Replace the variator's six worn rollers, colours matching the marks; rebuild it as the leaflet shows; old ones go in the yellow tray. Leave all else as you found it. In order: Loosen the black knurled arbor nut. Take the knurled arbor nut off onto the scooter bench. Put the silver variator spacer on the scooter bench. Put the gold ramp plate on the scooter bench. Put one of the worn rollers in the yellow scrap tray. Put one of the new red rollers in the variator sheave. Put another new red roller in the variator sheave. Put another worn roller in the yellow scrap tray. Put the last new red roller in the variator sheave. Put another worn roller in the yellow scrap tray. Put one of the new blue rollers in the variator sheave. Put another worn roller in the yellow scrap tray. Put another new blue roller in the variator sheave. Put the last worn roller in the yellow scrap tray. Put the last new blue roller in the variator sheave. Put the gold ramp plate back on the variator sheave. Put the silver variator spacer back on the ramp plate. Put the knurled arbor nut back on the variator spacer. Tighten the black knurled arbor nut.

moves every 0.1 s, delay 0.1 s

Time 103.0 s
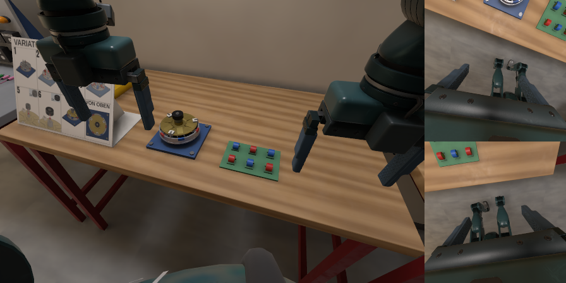C542 R543560296500600500598500480110e613517267 L456554319501600500598499480110e391496282 E512542

hold
R500498500 L500498500
R500492500e500492500 L500492500e500492500
R500485500e500484500 L500485500e500484500
R500479500e500480500 L500479500e500480500
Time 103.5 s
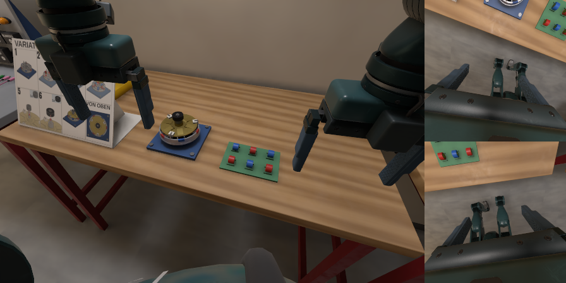C542 R543560296500600500598501480110e613517267 L456553319501600500598499480110e391496282 E512542

R500475500e499478500 L500475500e500479499
R500476500e499479500 L500476500e500479499
R500480500e500480500 L500480500e500480500
R500481500e500480500 L500481500e500480500
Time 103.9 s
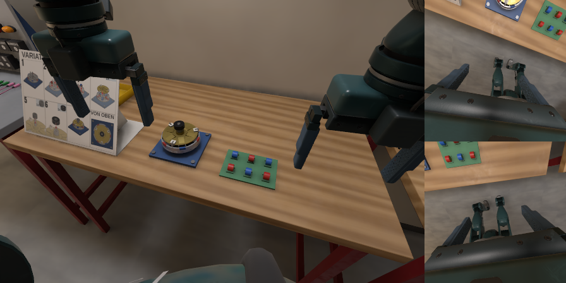C542 R544558296500600500598500480110e613517267 L456552319501600500598499480110e392496281 E512542

R500481500e500480500 L500481500e500480500
R500480500e500480500 L500480500e500480500
R500480500e500480500 L500480500e500480500
R500480500e500480500 L500480500e500480500
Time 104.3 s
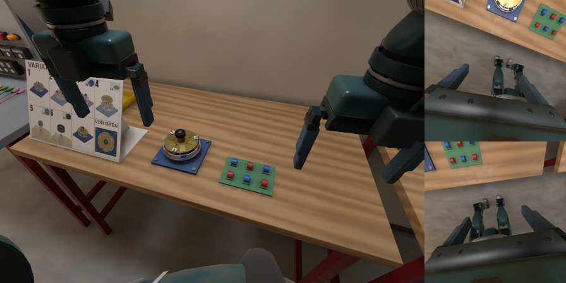C542 R544558296500600500598500480110e613517267 L456552319501600500598499480110e392495281 E512542

R500483500e500481500 L500483500e500481501
R500488500e501484501 L500488500e499483502
R500495500
hold
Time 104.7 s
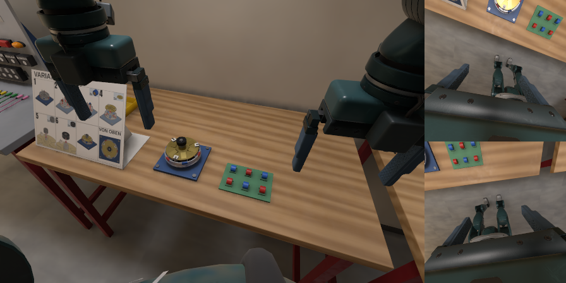C542 R543561296500600500598501480110e613518267 L456554319501600500598499480110e391496282 E512542

hold
hold
hold
hold
B501501499
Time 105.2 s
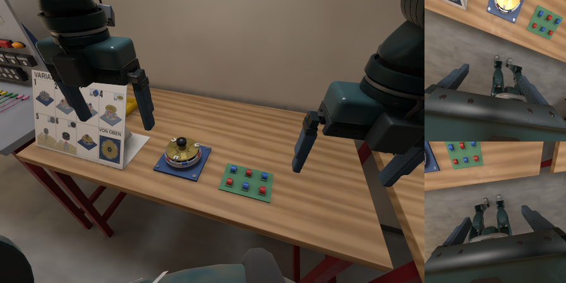C542 R544560296500600500598500480110e613518267 L456554319501600500598499480110e391496282 E512542

B501504498
B502507497
B503510496
B505513495
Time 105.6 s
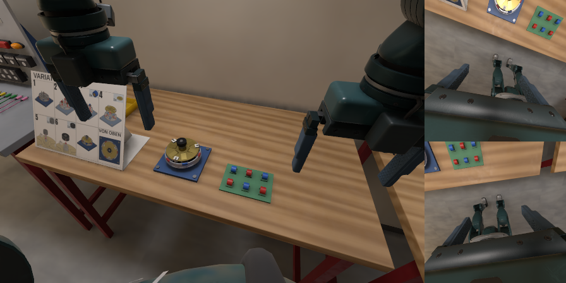C542 R544560296499600500598501480110e612518267 L456554319501600500598499480110e391496282 E512542

B506515493
B507518492
B507520491
B508522490
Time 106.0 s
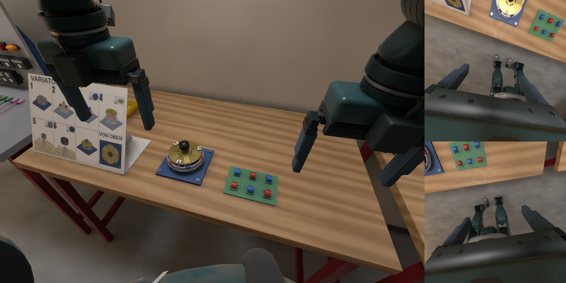C542 R543560296499600500598501480110e613518267 L456554319501600500598500480110e391496282 E512542

B509525489
B510527488
B510529487
B511530486
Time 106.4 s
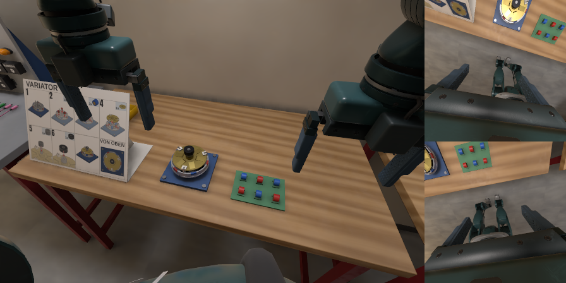C542 R544560296500600500598501480110e612518267 L456554319501600500598499480110e390496283 E512542

B512532486
B512534485
B513535484
B513536484
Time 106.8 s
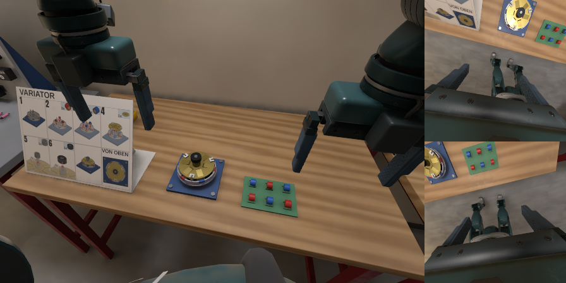C542 R544560296499600500598501480110e611518267 L456554319501600500598499480110e390496284 E512542

B514537484
B514537483
B514538483
B514538483
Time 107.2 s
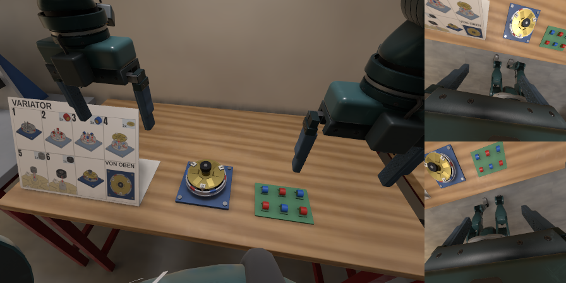C542 R544560296500600500598500480110e611518267 L456554319501600500598499480110e390496284 E512542

B514539483
B514539483
B514538483
B514537483
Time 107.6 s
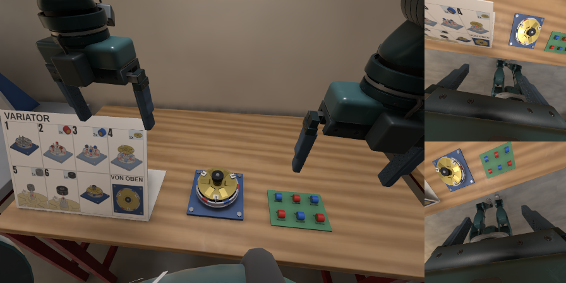C542 R544560296500600500598500480110e611518267 L456554319501600500598499480110e390496284 E512542

B514537483
B513536484
B513534485
B512533485
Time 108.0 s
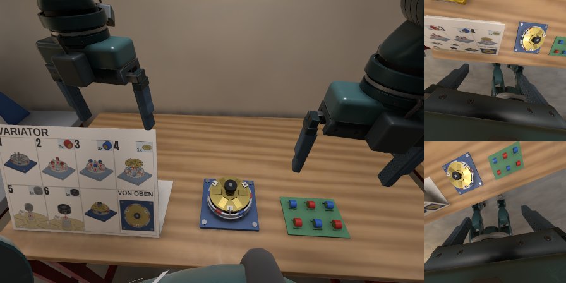C542 R544560296500600500598500480110e613518267 L456554319501600500598499480110e391496282 E512542

B512532486
B511530486
B510528487
B509526488
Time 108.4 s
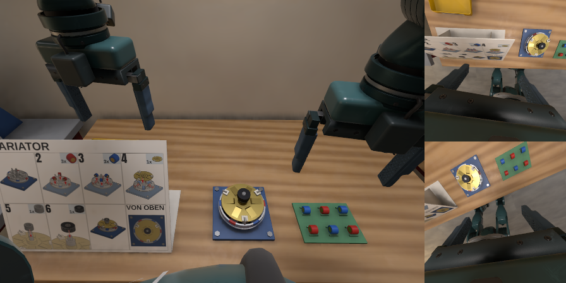C542 R544560296500600500598500480110e612518267 L456554319501600500598499480110e391496283 E512542

B509524490
B508522491
B507520491
B506517492
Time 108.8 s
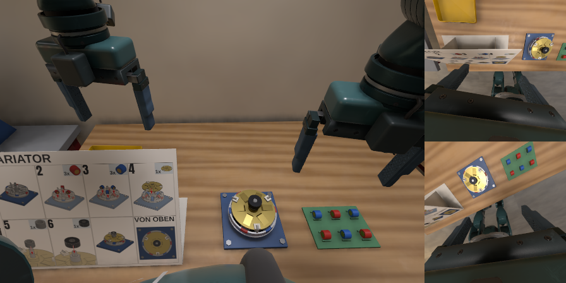C542 R544560296500600500598500480110e612518267 L456554319501600500598499480110e391496283 E512542

B505514494
B504512495
B503509496
B503506497
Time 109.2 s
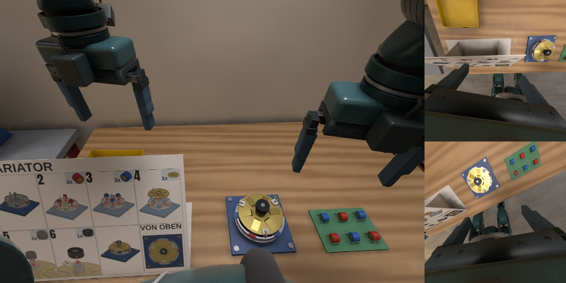C542 R544560296500600500598500480110e613518267 L456554319501600500598499480110e391496282 E512542

B502503498
hold
hold
hold
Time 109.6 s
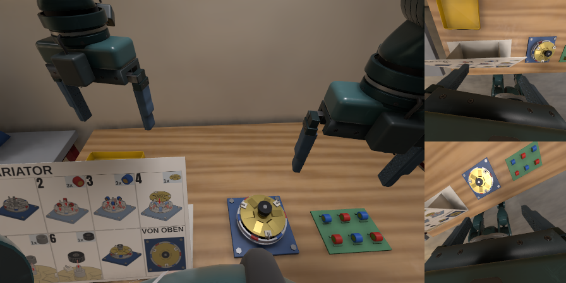C542 R544560296500600500598500480110e613518267 L456554319501600500598499480110e391496282 E512542

hold
hold
E493501
E472504
E446508
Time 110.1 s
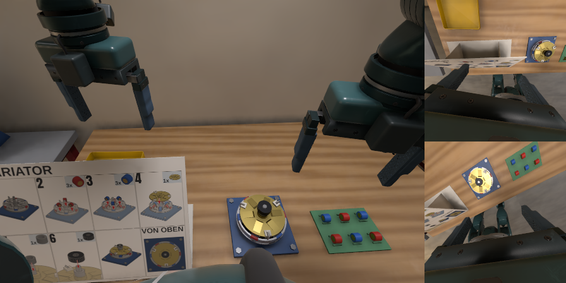C542 R543560296500600500598500481110e613518268 L456554318501600500598499480110e391496281 E511542

E429511
E433510
E455506
hold
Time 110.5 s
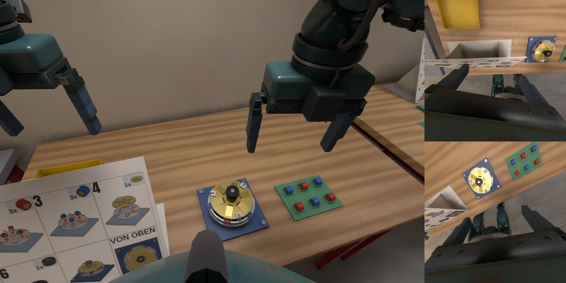C545 R522559307500600500600500509110e597517299 L432553303501600501600499509110e381495249 E495545

hold
hold
hold
hold
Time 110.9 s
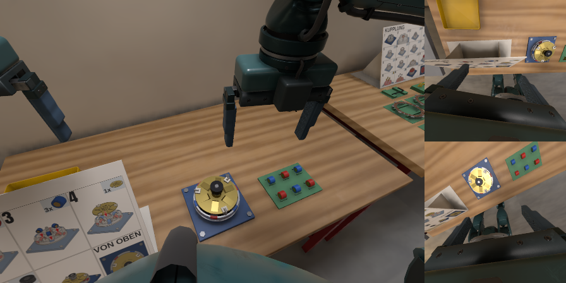C545 R518559308500600500599500514110e593517304 L429553300501600501599499514110e380495244 E492545

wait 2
L499500500
L497499500500499500500
L494498499501498500500
L491497499501497501500e498500491
L489496498501496501500e499498489
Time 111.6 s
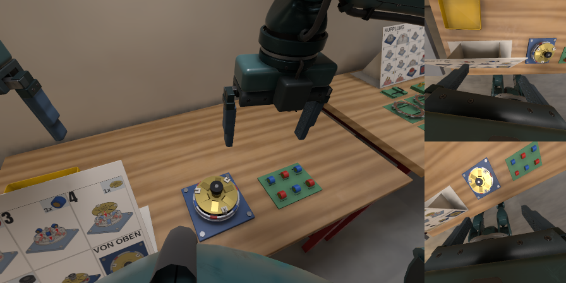C545 R518559308500600500599500514110e593517304 L427552300500600501599499516110e379496242 E492545

L487495497501496500500e497500487
L484495497502495500500e495502485
L481495496502494500500e495503483
L480494494502493500500e495504481
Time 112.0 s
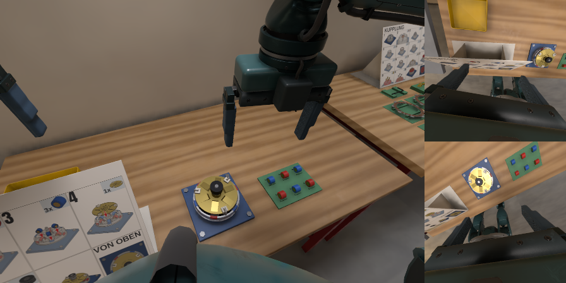C545 R518559308499600500599501514110e593517304 L420550299500600504597499523110e378496237 E492545

L479494493502493500500e495505480
L478495492502493499500e495507479
L477496492502492499500e494509478
L478496491502492498500e494511479
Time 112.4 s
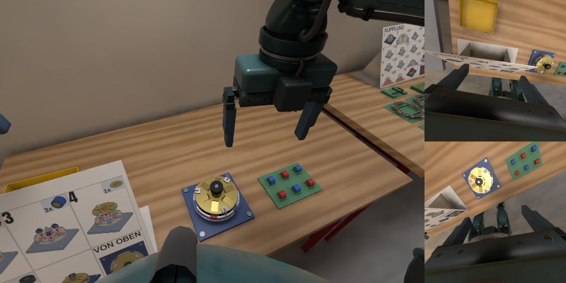C545 R518559308499600500599501514110e593517304 L411548295501600507594496533110e375499228 E492545

L479497489502493497500e493514479
L480499489502493497500e493516479
L481502489502493496500e493519481
L483503489501494495500e493520483
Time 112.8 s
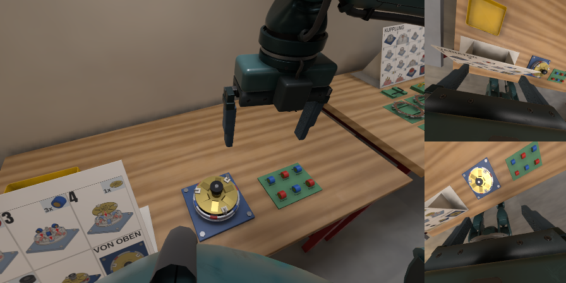C545 R518559308499600500599501514110e593517304 L402547291506599511590490543110e372505218 E492545

L485504490501495495500e494520485
L487506491501496495500e494522488
L491508493501497494500
L493509494500499494500e493525495
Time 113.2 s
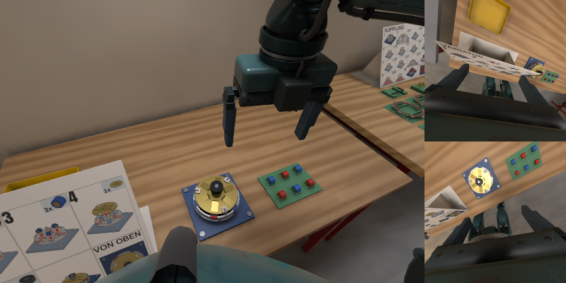C545 R518559308499600500599501514110e593517304 L395550286515598514585480549110e368518210 E492545

L496509496500500494500e493526499
L499510498500501495500e494524502
L502510500500502495500e494524505
L504509502499504496500e494522509
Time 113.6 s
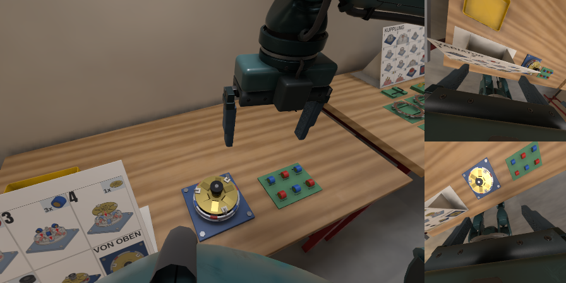C545 R518559308499600500599501514110e593517304 L395554286524596513584473548110e365529211 E492545

L506507504499505497500e494520512
L508507505499505497500e495518516
L509505506500506498500e495515517
L510504507499507500500
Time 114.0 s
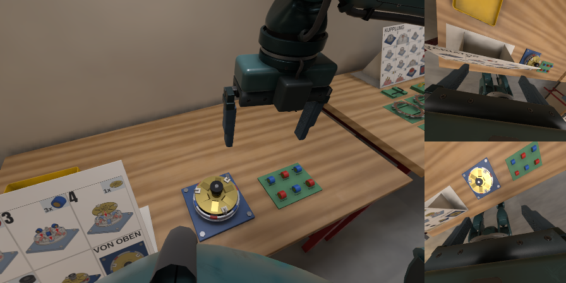C545 R518559308500600500599500514110e593517304 L398557288529595510586470540110e363537217 E492545

L510502507499507501500
L510501507499507502500e499505519
Re500498500 L510500507499507503500e499500519
Re500500499 L510499507499507503500e500497518
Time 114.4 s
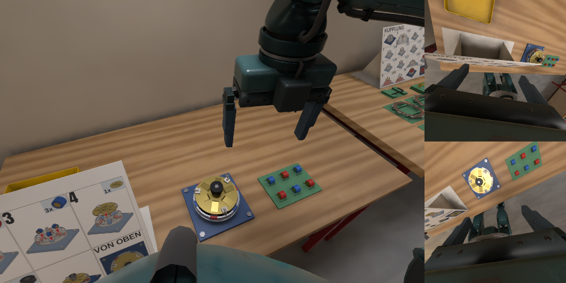C545 R518560308500600500599500514110e593517304 L403558291527596505591473531110e362540226 E492545

L509497507500507505500e501496519
L508495507499507506500e501495519
L506495506499506505500e502492517
L505495504499505505500e502491513
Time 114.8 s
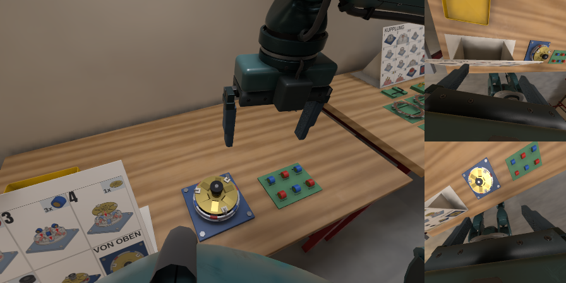C545 R518559308500600500599500514110e593516304 L406556294519598502596481522110e363537234 E492545

L504495503500504506500e502490511
L503495504500504506500e502490510
L502495503499503506500e502491510
L502495502500502506500e503490509
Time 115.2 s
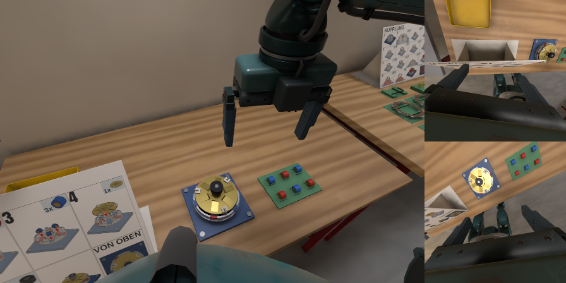C545 R518559308500600500599500514110e593516304 L407553295509600500598491517110e364533239 E492545

L501495502500502505500e502491506
L501496502500502504500e502492505
L500497501500502503500e502494504
L500497501500501503500e501495502
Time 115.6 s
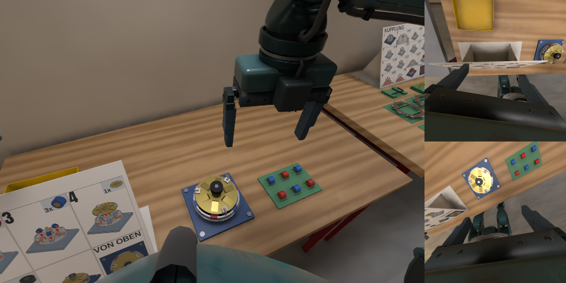C545 R518559308500600500599500514110e593516304 L408552296503600500599497514110e364530241 E492545

hold
L500499500500500501500
L500499500
hold
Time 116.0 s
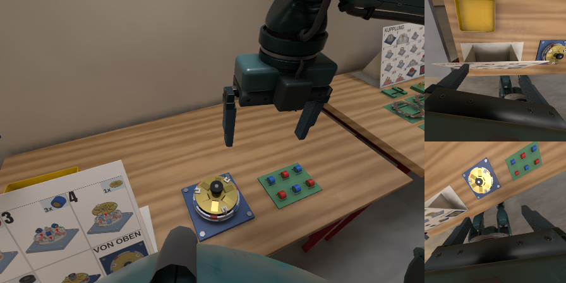C545 R518559308500600500599500514110e593516304 L408551296500600500599500514110e365528242 E492545

hold
R498504501500507500460
R496510503500516500460
R493516505500526500460
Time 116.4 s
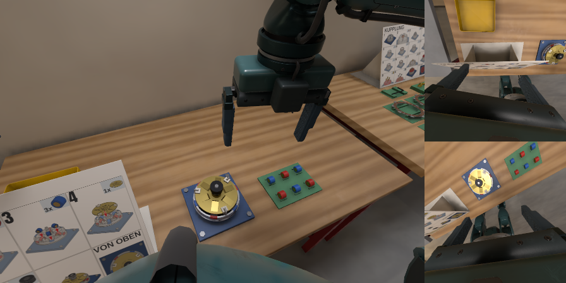C545 R518561309500600500600500502100e593517304 L408551296500600500599500514110e365528242 E492545

R491521507500534500460
R490523508500539500460
R490523507500540500468e491500505
R490524507500540500500e491499505
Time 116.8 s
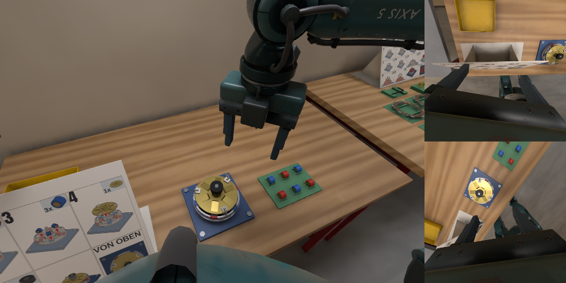C545 R514570311500600500589500454069e590518307 L408551296500600500599500514110e365528242 E492545

R490524508500540500500
R490524508500541500500
R490524508500541500500
R490523508501540500500
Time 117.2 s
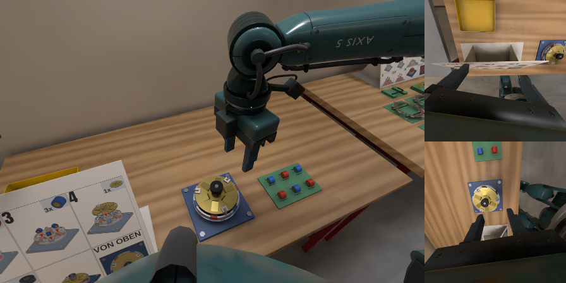C545 R509582316500600499538499407050e584519310 L408551296500600500599500514110e365528242 E492545

R489524507501540500500e488502506
R489524507500541501500
R490523508500541500500
R490523508500540500500
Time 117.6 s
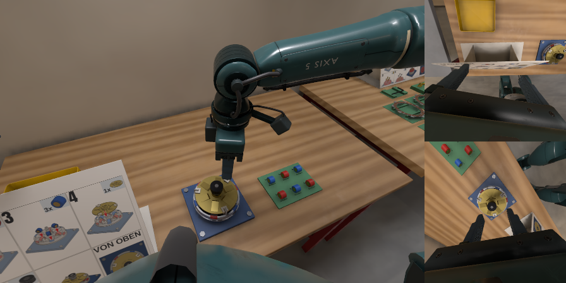C545 R505591319500600500484500401050e579521313 L408551296500600500599500514110e365528242 E492545

R490525508501540500500
R491527507501537500500e486508506
R492528505500531500500e486510506
R495524503500519500500e492509504
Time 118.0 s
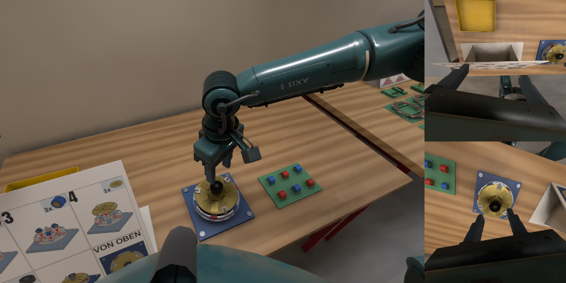C545 R500603322500600500432500426050e573525316 L408551296500600500599500514110e365528242 E492545

R498519501500508500500
R499510501
R500503500
hold
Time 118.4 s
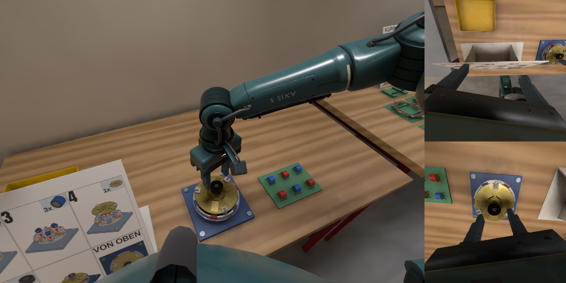C545 R499610323500600500424500435050e570528317 L408550296500600500599500514110e365528242 E492545

hold
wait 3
R500505500
R501512501501501501500
R501519502
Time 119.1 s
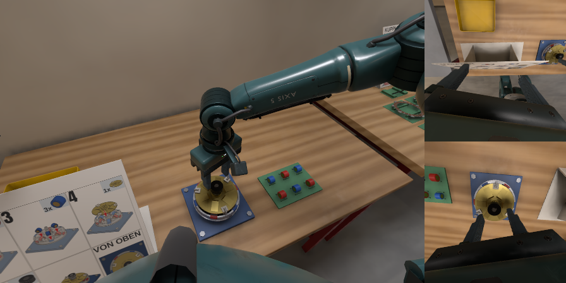C545 R499611323500600500424500435050e570529317 L408550296500600500599500514110e365528242 E492545

R501523501500500500500
R500520500
R500513500500500500460
R500506501500500500460
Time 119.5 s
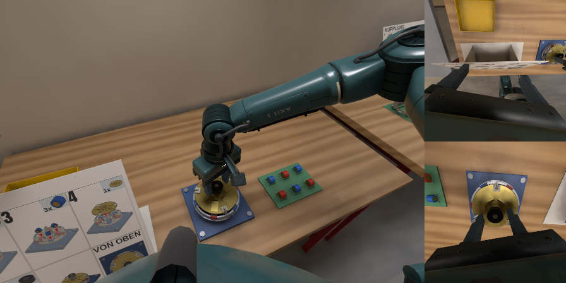C545 R500620323500600500424500436049e569534318 L408550296500600500599500514110e365528242 E492545

R500502500500500500460
R500501500500500500464
R500500499500496500500
R500500500500477500500
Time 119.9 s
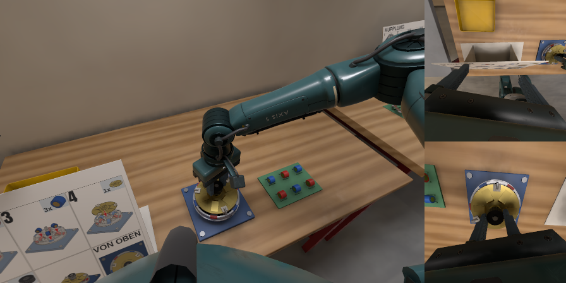C545 R500621323500600500424500435034e568535318 L408550296500600500599500514110e365528242 E492545

R500500500500457500500
R500500500500448500500e500498500
R500500500500446500500
R500500500500446500500
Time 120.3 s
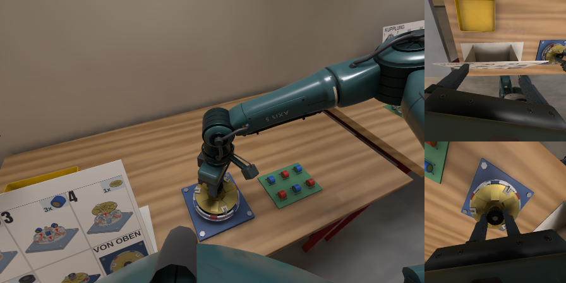C545 R500621323500600500479500402034e568535318 L408550296500600500599500514110e365528242 E492545

R500500500500447500500
R500500500500446500500e500498500
R500500500500446500500
R500500500500446500500
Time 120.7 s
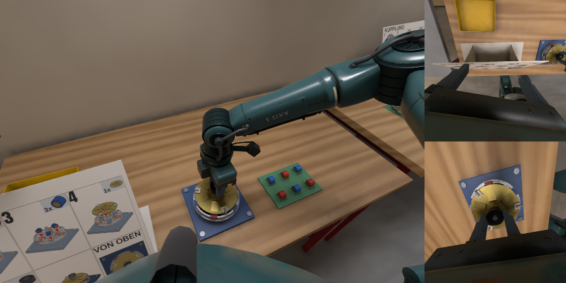C545 R500621323500600500557500418034e568535318 L408551296500600500599500514110e365528242 E492545

R500500500500447500500
R500500500500446500500
R500500500500446500500e499498500
R500500500500447500500
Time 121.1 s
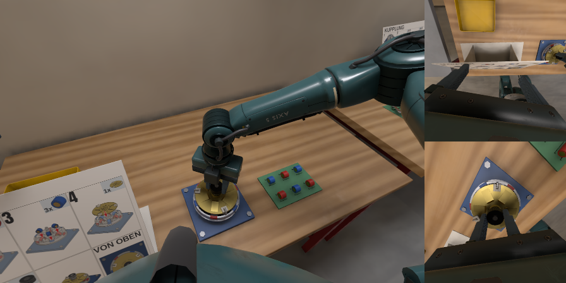C545 R500621323500600500599500487034e569535318 L408551296500600500599500514110e365528242 E492545

R500500500500446500500
R500500500500446500500
R500500500500447500500
R500500500500446500500e499499500
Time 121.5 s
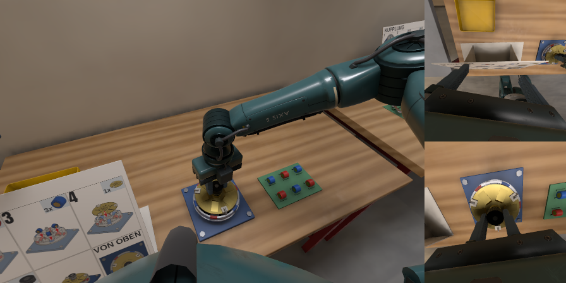C545 R500621323500600500583500555034e569535318 L408551296500600500599500514110e365528242 E492545

R499501500500450500500
R499501500500469500500
hold
hold
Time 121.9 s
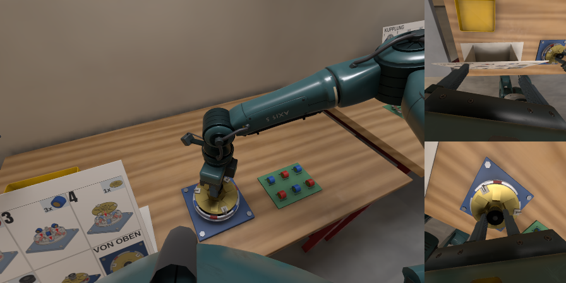C545 R500621323500600500531500595034e568535318 L408551296500600500599500514110e365528242 E492545

R499501500500500500500
hold
R499501500500500500510
R499501500500500500509
hold
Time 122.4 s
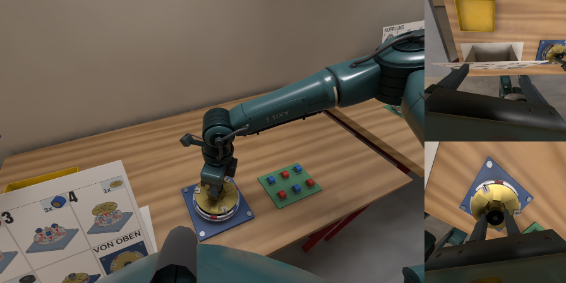C545 R499621323500600500529500596043e568535318 L408551296500600500599500514110e365528242 E492545

hold
R501500500500505500500
R500500500500525500500
R500500500500546500500e499497500
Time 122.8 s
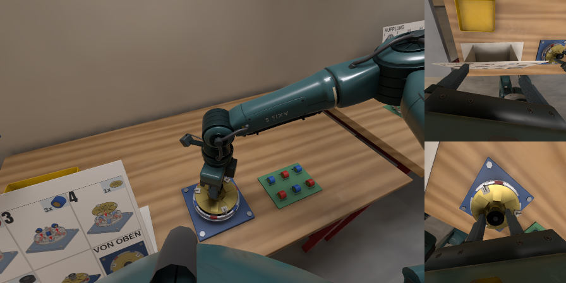C545 R500621323500600500532500595043e569535318 L408551296500600500599500514110e365528242 E492545

R500499500500555500500
R500499500500557500500
R500500500500557500500
R500501500500557500500e500499500
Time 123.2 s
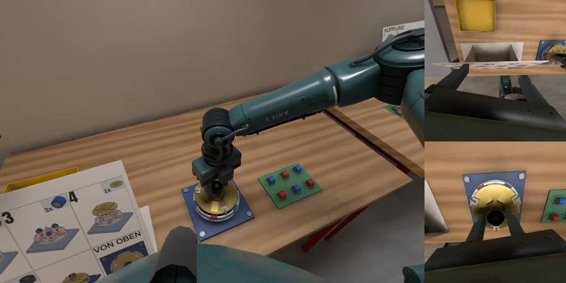C545 R500621323500600500589500545043e568535318 L408551296500600500599500514110e365528242 E492545

R500500500500557500500
R500500500500557500500
R500500500500557501500 L500500500
R500500500500557501500e499499500
